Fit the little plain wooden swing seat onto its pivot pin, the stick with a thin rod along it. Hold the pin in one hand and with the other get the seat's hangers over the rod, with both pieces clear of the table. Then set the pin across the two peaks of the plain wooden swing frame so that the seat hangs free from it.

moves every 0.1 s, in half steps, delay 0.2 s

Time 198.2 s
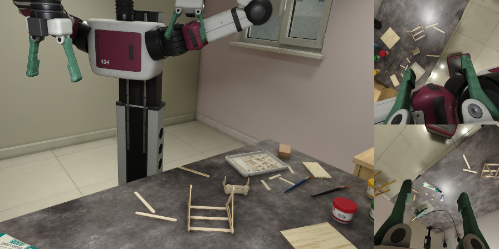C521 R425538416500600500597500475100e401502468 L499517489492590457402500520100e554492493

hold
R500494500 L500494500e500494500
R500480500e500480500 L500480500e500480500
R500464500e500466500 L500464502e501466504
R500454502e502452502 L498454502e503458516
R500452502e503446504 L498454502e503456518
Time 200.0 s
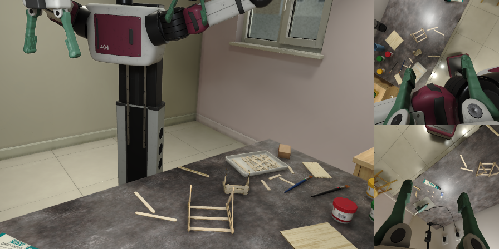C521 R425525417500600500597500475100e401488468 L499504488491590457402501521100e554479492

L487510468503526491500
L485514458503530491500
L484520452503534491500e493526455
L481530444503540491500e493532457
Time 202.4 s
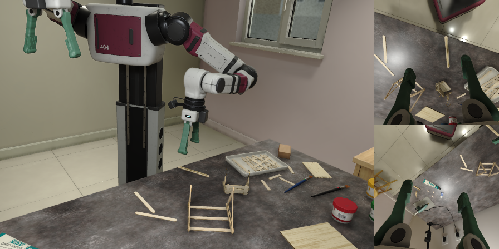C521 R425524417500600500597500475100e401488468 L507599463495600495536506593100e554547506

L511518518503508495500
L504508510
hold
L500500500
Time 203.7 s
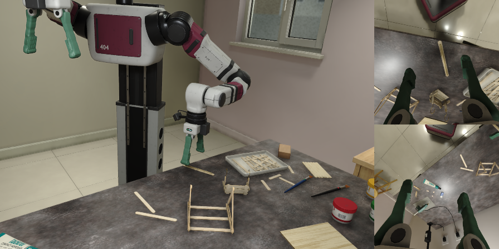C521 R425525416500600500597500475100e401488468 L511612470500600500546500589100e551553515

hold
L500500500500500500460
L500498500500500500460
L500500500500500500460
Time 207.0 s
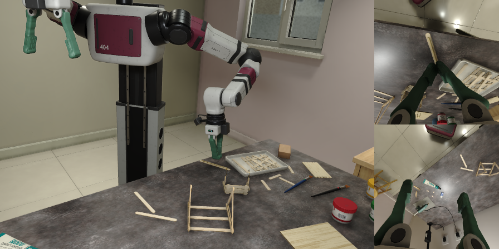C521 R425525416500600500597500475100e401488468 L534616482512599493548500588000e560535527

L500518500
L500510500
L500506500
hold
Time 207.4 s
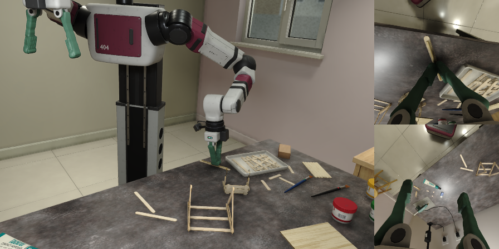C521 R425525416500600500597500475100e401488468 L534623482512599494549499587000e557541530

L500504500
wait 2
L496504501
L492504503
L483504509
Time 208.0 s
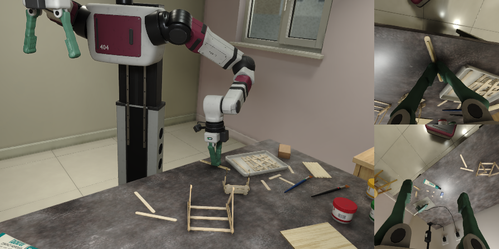C521 R425525417500600500597500475100e401488468 L533623482512599494549500587000e557542530

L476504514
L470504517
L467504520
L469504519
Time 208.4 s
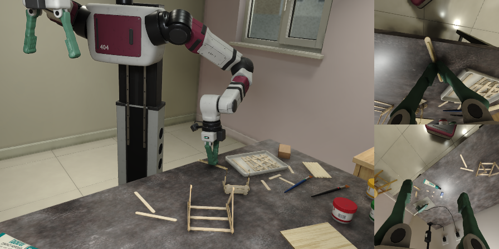C521 R425525417500600500597500475100e401488468 L530623484512599493549500587000e555544532

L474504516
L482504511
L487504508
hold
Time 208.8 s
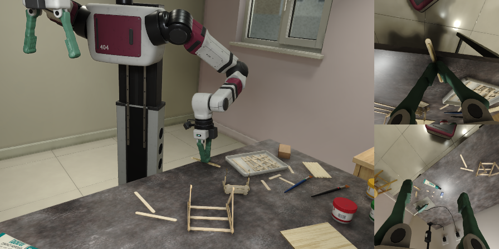C521 R425525417500600500597500475100e401488468 L524623487512599493549500587000e551549536

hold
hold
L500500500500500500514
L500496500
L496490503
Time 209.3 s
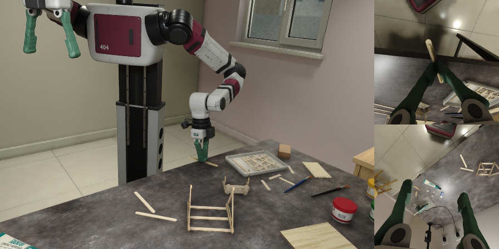C521 R425525417500600500597500475100e401488468 L522623488512599494549500587000e550550537

L493488505
L484490511
L472494517
L469498519500502500500
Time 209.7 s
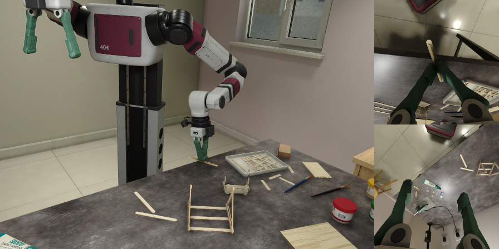C521 R425525416500600500597500475100e401488468 L521622489512599493549500587003e551549537

L469500519
L474500514
L483500509
L493500505
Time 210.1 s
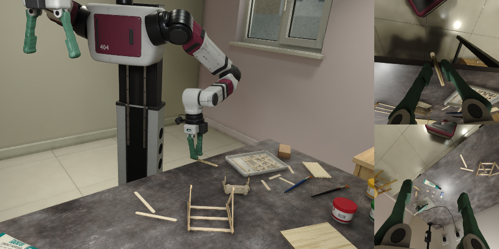C521 R425525416500600500597500475100e401488468 L516621492512599493550500587020e545554542

hold
hold
hold
hold
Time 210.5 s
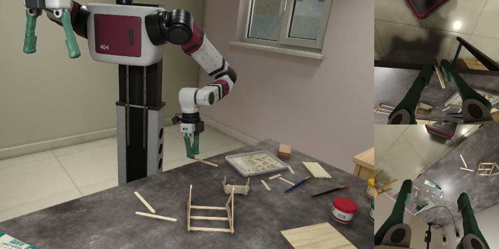C521 R425525416500600500597500475100e401488468 L513621494512599493550500587020e543555544

hold
L500504500
L500510500500502500500
L498514500
L498516500
L500514500
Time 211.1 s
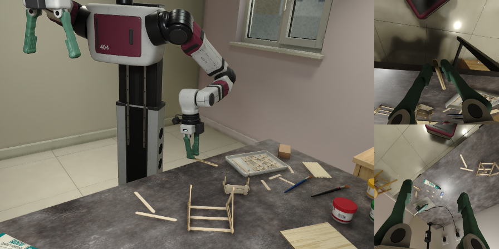C521 R425525416500600500597500475100e401488468 L513622494512599493551500586020e542556545

L500510500498500500500
L500506500
hold
hold
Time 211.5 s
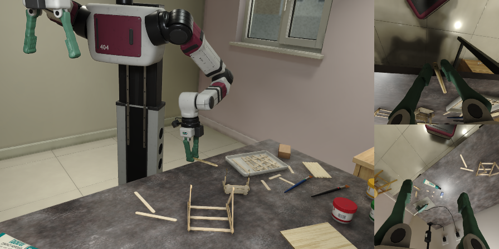C521 R425525416500600500597500475100e401488468 L513625494512599493550500586020e540557546

L500500500500500500480
hold
hold
hold
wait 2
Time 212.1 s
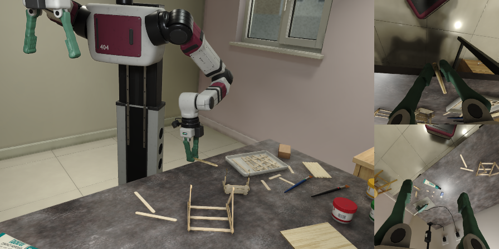C521 R425525416500600500597500475100e401488468 L513625494512599493551500586012e539557547

hold
hold
hold
hold
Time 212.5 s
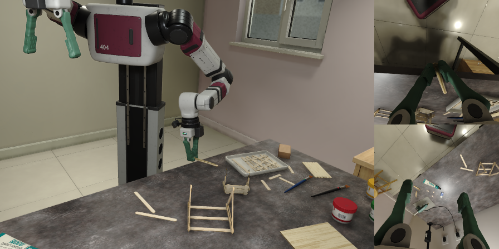C521 R425525416500600500597500475100e401488468 L513625494512599493551500586009e539557547

R502506500502504498460 L500492500
R502512500503508495460 L498482500
R506520499505514491460 L498470498500496500500
R508528497506520487500 L497462492500492500500
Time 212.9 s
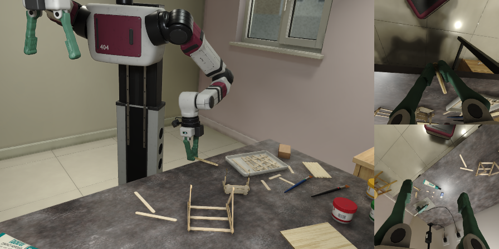C521 R425525416501600501596499473100e401488468 L513624494512599492551500586009e540557546

R510536496507528483460 L495458481498482500500
R511544494509532478460 L491458467496470501500
R511548494510534476460 L486466454494458501500
R511546494511534478460 L483474444492448499500
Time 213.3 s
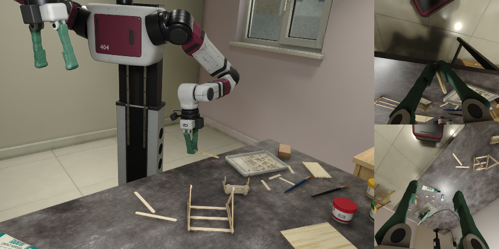C521 R427532416513599505589491456074e399492467 L512616491512599492541502591009e545555541

R513546494511534478463 L480480438490440502500
R513546496511534478500 L480482436490436502500
R513546496511534478500 L479484434490436504500
R513546496510534476500 L479484434489438506500
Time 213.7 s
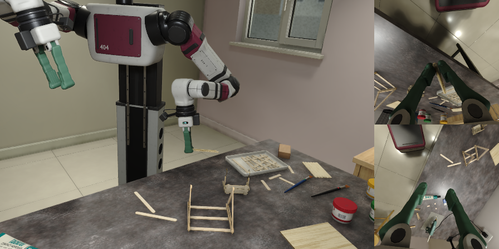C521 R430543415531595507572481434038e394504466 L508610479515599492501508600009e543561526

R511546494510534476500 L479482434487440508500
R511546494511534478500 L479482433485440510500
R513544494511534478500 L479482433486438512500
R513544496511536478500 L477482433486438514500
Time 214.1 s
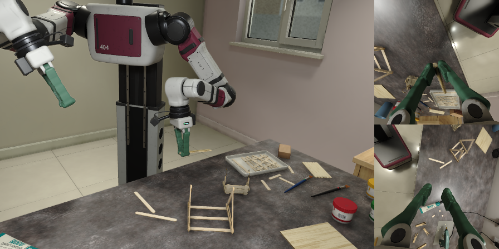C521 R433553413548587503548477416024e390518467 L503606464514599491455515588009e538566511

R513546494511536478500 L477482433488438514500
R513546494511534478500 L477482433490438516500
R511544494511534478500 L477482433492438515500
R511546494510534476500 L477482433494438515500
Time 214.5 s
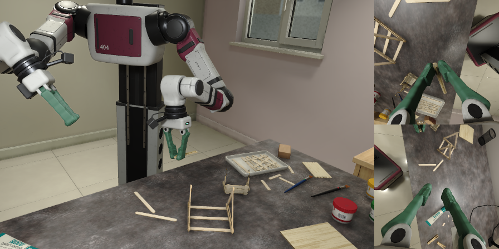C521 R436562412561579496523478405024e388532470 L498603451509599488422515560009e534567498

R511546492511534478500 L477480433498438514500
R511544492511534478500 L477480431500436514500
R511544492509534478500 L476480429502438514500
R511544494509534478500 L476480429504438512500
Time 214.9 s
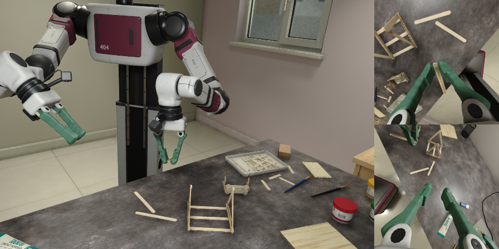C521 R439573410572568484491486401024e387544476 L492598434503599489401504511009e528565484

R509540494509530480500 L477480431508436511500
R507532495508526485500 L475480431511438508500
R506524497506518489500 L474480427513438508500
R504516497503512491500 L476480427513438508500
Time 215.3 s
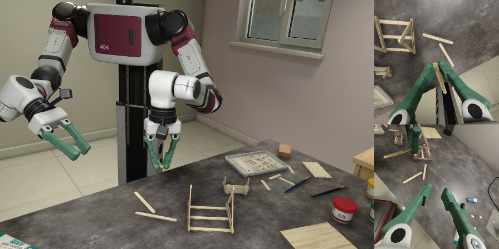C521 R441582409576557470466496406024e389554483 L487594418499600495407497463009e520560470

R502508498501506496500 L474478427511438508500
R500502500 L471478432510442509500
L469482444507450507500
L467486459505460505500
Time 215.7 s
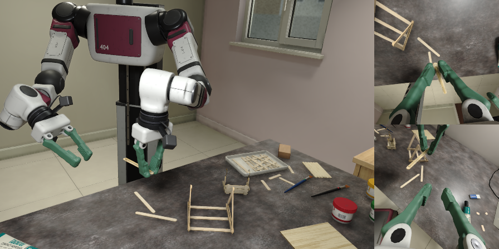C521 R441585408576554465459500409024e390558486 L481589402492600505434498425009e509548455

L466490477503474504500
L470494491502486502500
L478498500
L485500505500498500500
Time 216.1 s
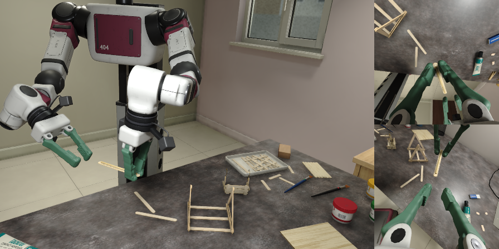C521 R441585408576554465459500409024e390558486 L473586395487599506456500410009e501538448

hold
L498500502
hold
hold
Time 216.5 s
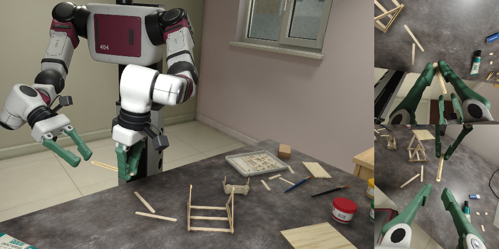C521 R441585408576554465459500409024e390558486 L471586395487599506458500409009e499538447

hold
R506500499
R512498496
R519498493502500502500
R525498492
R527498490
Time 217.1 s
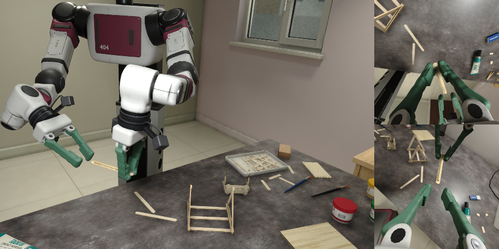C521 R443585408576555466459500409024e391557486 L471586395487599506458500409009e499538448

R525500490
R519500493
R511500494
hold
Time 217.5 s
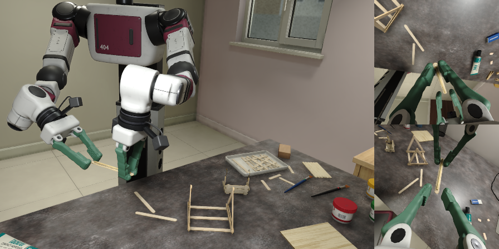C521 R449585405576555466459501409024e394553483 L471586395487599506458500409009e499538448

hold
R500500500
hold
R500500500500502500476
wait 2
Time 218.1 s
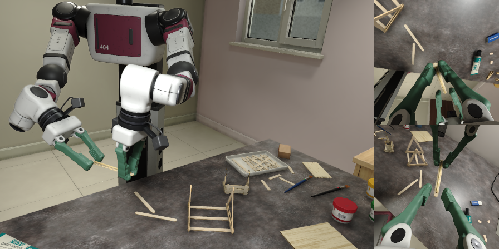C521 R450585405576555466459501409024e395552482 L471586395487599506458500409009e499538448

hold
hold
hold
hold
